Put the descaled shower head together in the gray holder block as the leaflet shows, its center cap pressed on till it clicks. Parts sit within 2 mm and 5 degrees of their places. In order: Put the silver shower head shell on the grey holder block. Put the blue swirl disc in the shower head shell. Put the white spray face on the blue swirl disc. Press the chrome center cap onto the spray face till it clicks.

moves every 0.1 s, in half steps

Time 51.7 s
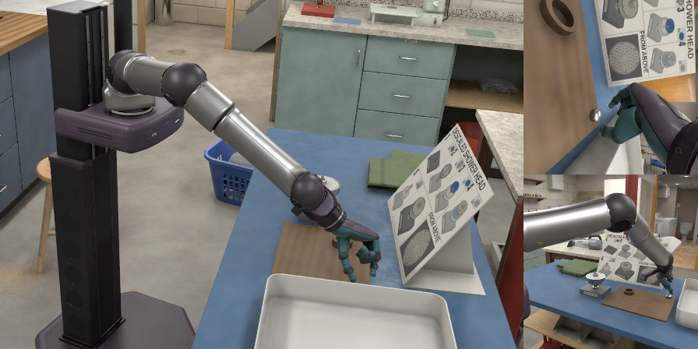C526 R569703552524586455588500547023t515520624i515574625m507543574r490540566l478539560e463611588

R501530499
R500534500
R499532501500500500500
R499526501
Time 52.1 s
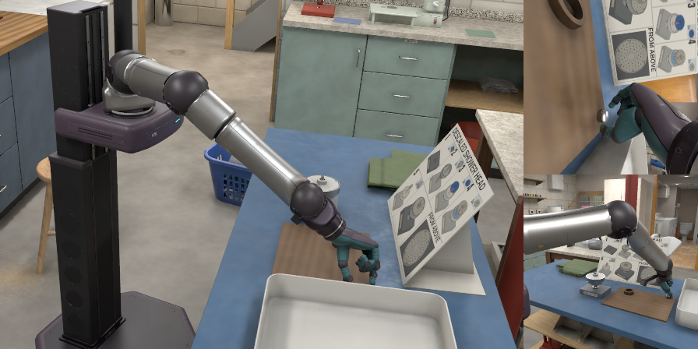C526 R570709552524585454588500547023t515520624i515574625m507543574r490540566l478539560e464615588

R499516501
R499506501
hold
Rt500505500i500495500
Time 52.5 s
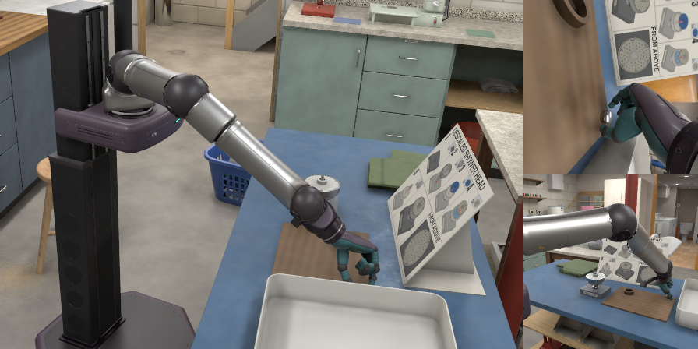C526 R570710552524585454588500547023t515521624i515574625m507543574r490540566l478539560e464617587

Rt500511500i500489500
Ri500489500
Rt500501500i500498500
Rt501512497i502487496m500500498r500500498l501501498
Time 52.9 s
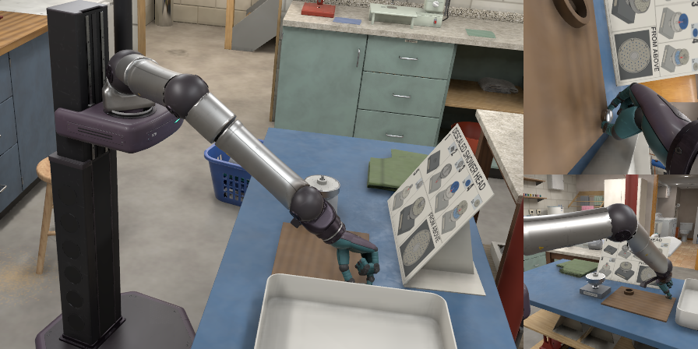C526 R570710552524585454588500547013t515527624i515567626m507543574r490540566l478539560e464617587

Rt503525491i504474490m500500497r500500497
R499496501t504532487i505469486m500500497r500500497l501500497
R499486501m500500497r500500497l501500498
R499472501t503532487i506468486m500500497r500500497l500500498
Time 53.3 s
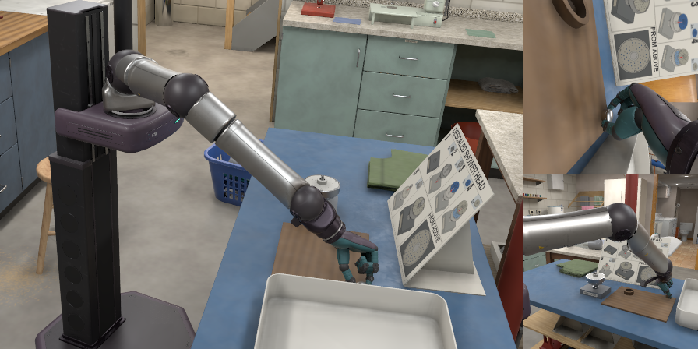C526 R570710552524585454588500547009t515530623i517565625m507544570r490540562l479540556e464617588

R499464501i504468485m500500497r500500497l500500498
R499464501m500500497r500500497l500500498
R499474501
Rt505532486m500500497r500501497l500501498
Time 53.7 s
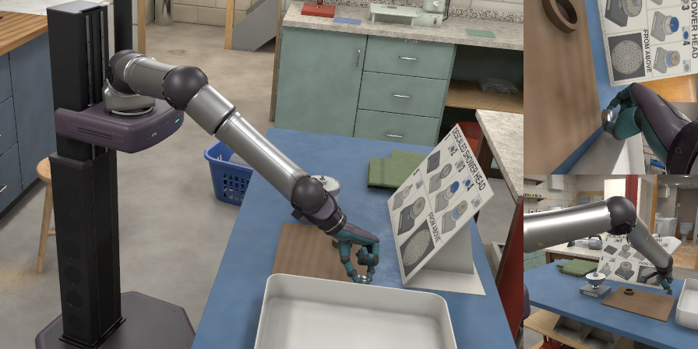C526 R570705552524585454588500547010t514530624i517564625m507544566r490540559l479540554e464613588

hold
hold
Rm500501498r500501499l500501498
hold
R497490503500498500500
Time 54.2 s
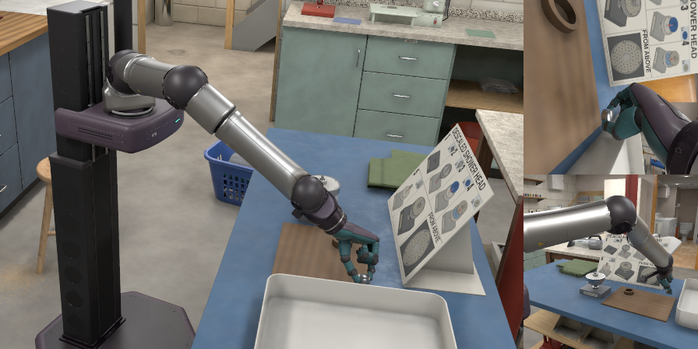C526 R570704552524585454588500547010t515530623i517565625m507545563r490542557l478541551e464612588

R496474507500496500500r499502499
R494450514500490500500
R493426524500486500500
R489412542500482500500
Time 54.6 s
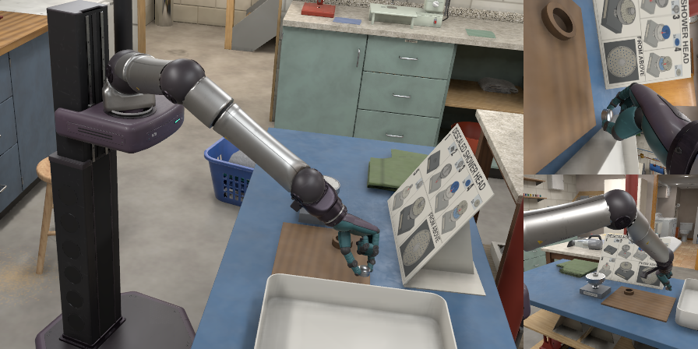C526 R569698554526585455586500551010t515530623i517565625m507545563r490543556l478541551e461608588

R483408568500480500500
R479416598500476500500
R473428620500470500500
R470444634500466500500
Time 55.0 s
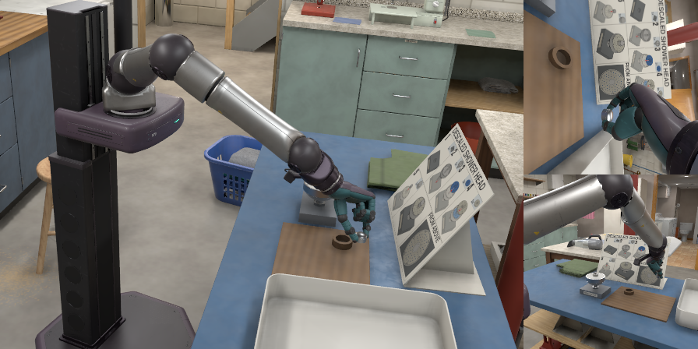C526 R566684568532585459579500562010t515530623i517565625m507545563r489543556l478541551e455595590

R469456641500466500500
R467466646500468500500
R467472648501470501500
R467474648501472501500t506532486
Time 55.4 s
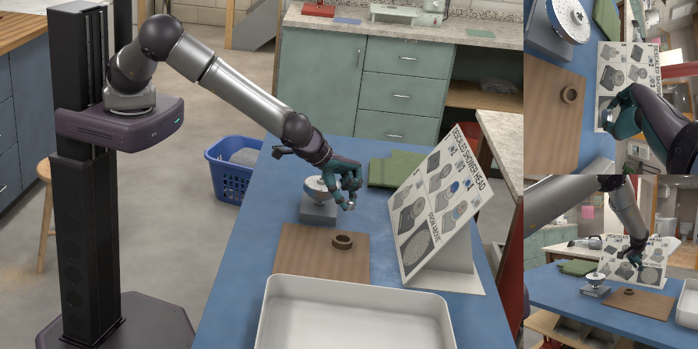C526 R561677592539585465566500576010t515530623i517565625m507545563r489543556l478541551e450586592

R469474647501472501500
R469474647500472500500
R469474647501472499500
R469478641501472499500e504468527
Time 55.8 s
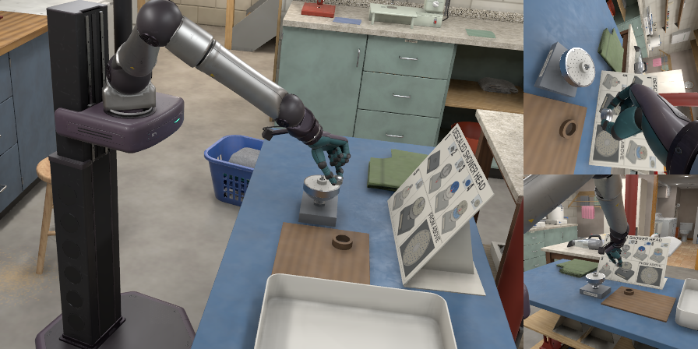C526 R557673617545585472553500585010t517530624i517565625m507545563r489543556l478541551e448579596

R469484633500472500500e510476524
R473496615500474500500e516486518
R477512593501482501500
R486524565501488501500
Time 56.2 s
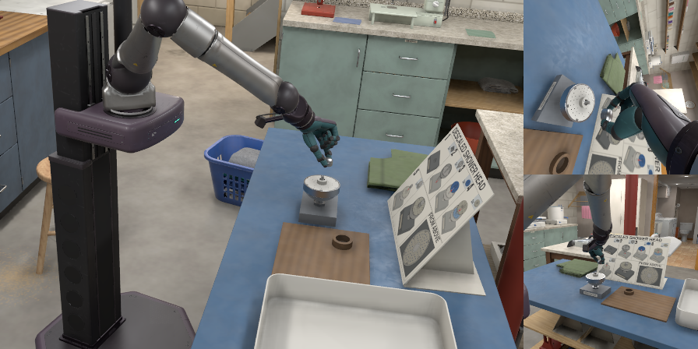C526 R552672638548585479540500592010t518530624i517565625m507545563r489543556l478541551e450576600

R490534538
R494534517
R496526507
R499516501
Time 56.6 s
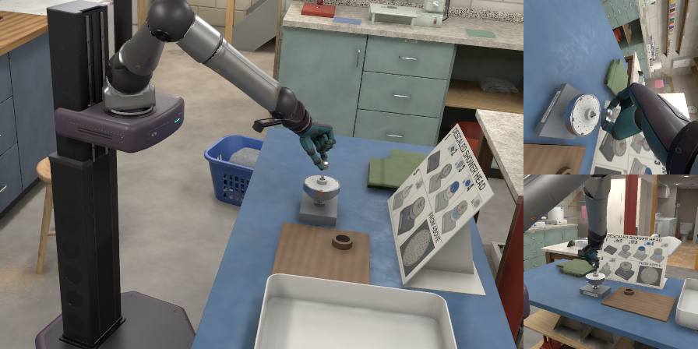C526 R551678642548585480537500593010t518530624i517565625m507545563r489543556l478541551e454578599

R497508500
R497504500t502532486
hold
hold
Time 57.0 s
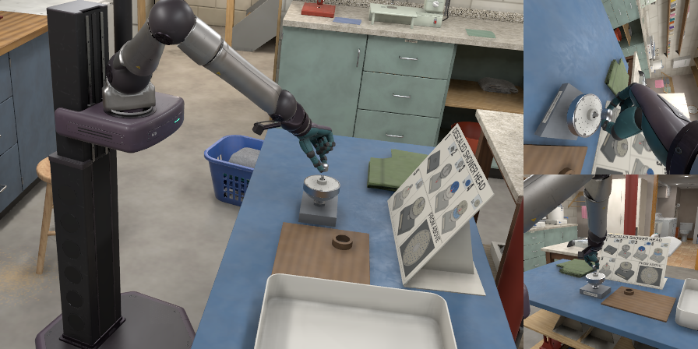C526 R551679642548585480537500593010t517530624i517565625m507545563r489543556l478541551e454579599

hold
R500510500501500499500
R500518500
R500522500
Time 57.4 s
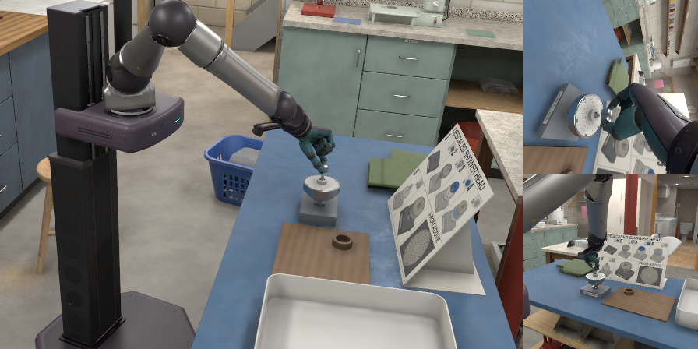C526 R552680643548585481537500593010t517530623i517565625m507545563r489543556l478541551e455581598

R500520500
R499518501
R497516500
R497516500
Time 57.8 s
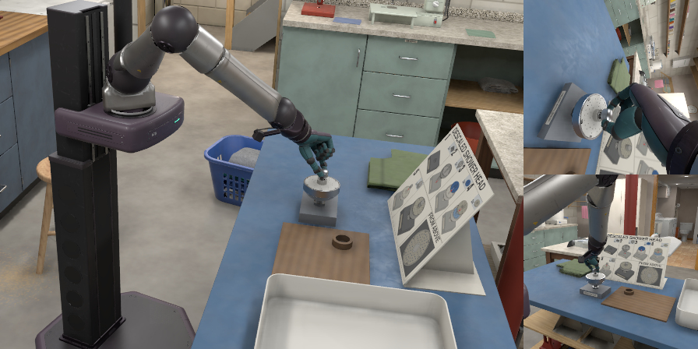C526 R552683643549585481537499593010t516530623i517565625m507545563r489543556l478541551e456583597

R497518500
R499522499
R499526499t508531487
R497526497
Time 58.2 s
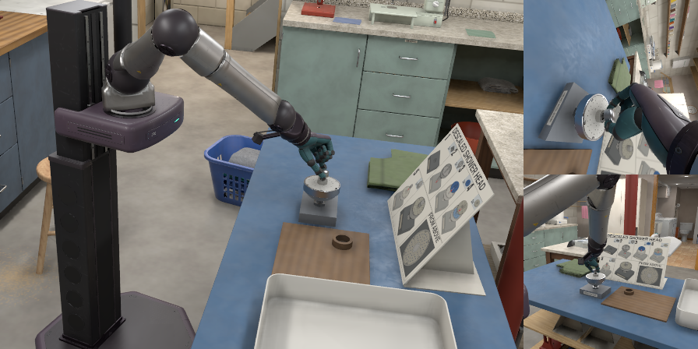C526 R552685643549585481537499593009t510531623i517564625m507545563r489543556l478541551e457585596

R497524497
R496514501
Rt508532486i504470486
hold
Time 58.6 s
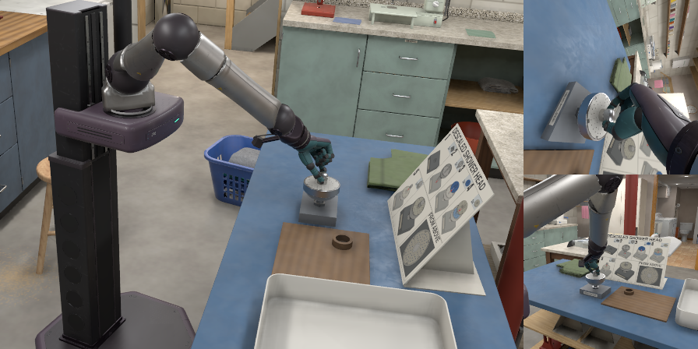C526 R552687642549585481537499593010t514530624i516564624m507545563r489543556l478541551e457587595

R497510500
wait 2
R497504500
R497500500
R497496500
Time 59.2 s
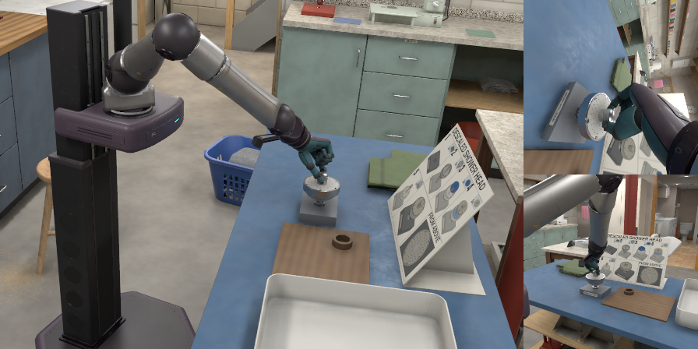C526 R552687642549585481537499593010t515530624i516564624m507545563r489543556l478541551e457587595

R496492501
R496488501
R496486501
R497486500
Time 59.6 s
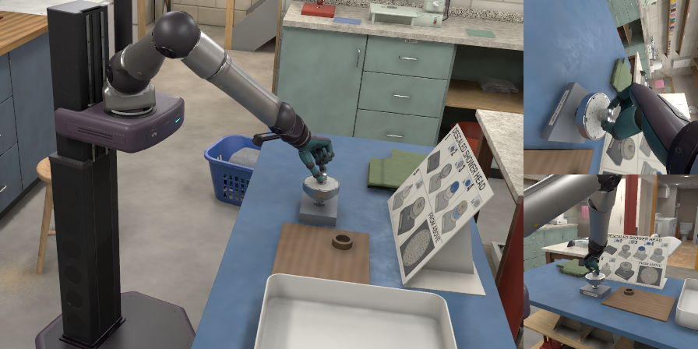C526 R552686642549585481537499593010t517529624i517564625m507545563r489543556l478541551e457586596

hold
hold
hold
hold
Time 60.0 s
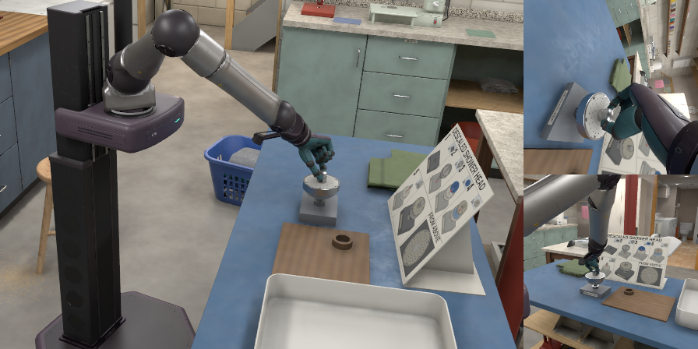C526 R552685642549585481537499593010t518529624i517564625m507545563r489543556l478541551e456585596

R497498500
R497502500500496500500
R499506499
R499508499500494500500t503525491i503477491
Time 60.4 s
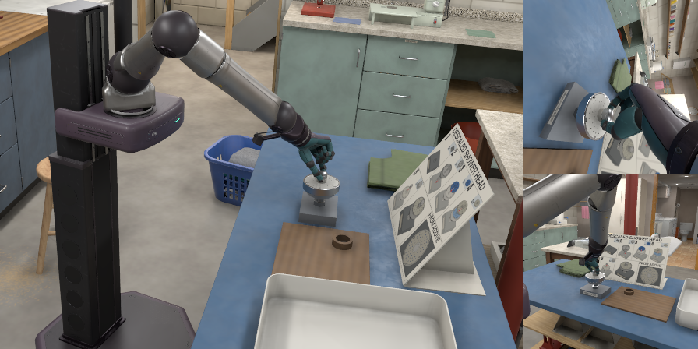C526 R552686642549585482536499593010t518529624i517564624m507545563r489543556l478541551e456586595

Rt501509498i501492498
Rt500499500i500501500
Rt500497500i499503500
Rt500495500i500504500
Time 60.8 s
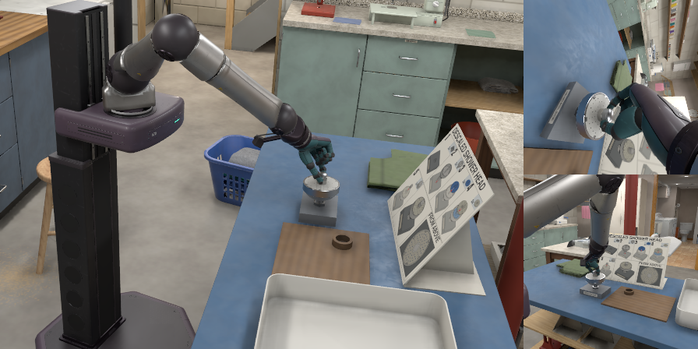C526 R552687642549585483534499594014t518527624i517566625m507545563r489543556l478541551e457587595

Rt499493500i499507500m500499505r500498504l500499504
Rt498495500m500498507r500499503l500499503
Rt498498500i499502500m500499507r500498506l501498506
Rt498500500i499500500m499500506r500499504l501500503
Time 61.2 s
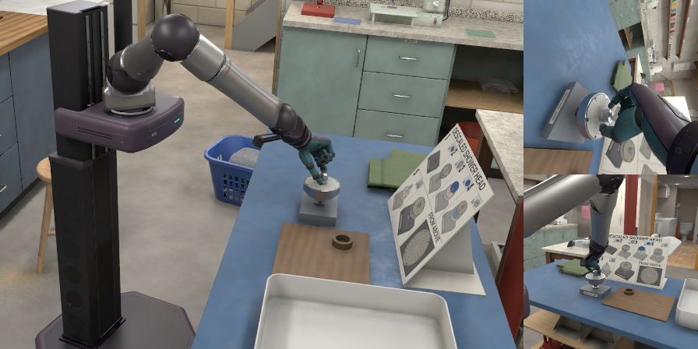C526 R552687642549585483534499594022t516521624i516572625m507543570r490541560l478540555e457587595

Rr500500504l500500503
Rm500501503r500500502l500500502
Rr500500502
Rm500500501r500500502l501500501
Rr500500502l501500501
Rr500499501
